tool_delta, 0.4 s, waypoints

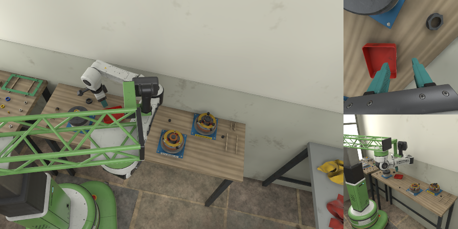R -274 1221 844, 13 99 7, -51 1 86, 50. Base. Camera 1313, 8 84 54, 100 -10 0

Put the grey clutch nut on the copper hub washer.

R567599527495503471500 B500500500
